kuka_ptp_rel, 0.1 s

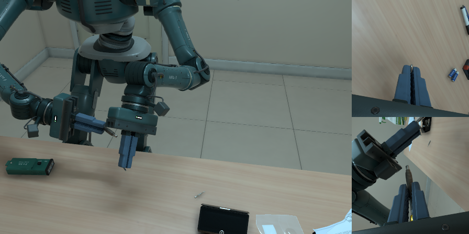R joints 66 10 -86 65 -25 31 -19, 524 171 127, 5 98 -19, 28 -19 -94, 7. L joints 36 30 -22 95 29 -78 67, 618 265 107, 65 -6 -76, 51 -70 50, 3. Torso joints 324. Camera 1139 472 631, -80 -14 -58, -17 99 0

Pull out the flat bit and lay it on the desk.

R: GRIP(0.5)
L: PTP_REL {A1 2.22, A2 -0.43, A3 -1.61, A4 -3.39, A5 1.02, A6 0.08, A7 -3.94}
L: GRIP(0.5)
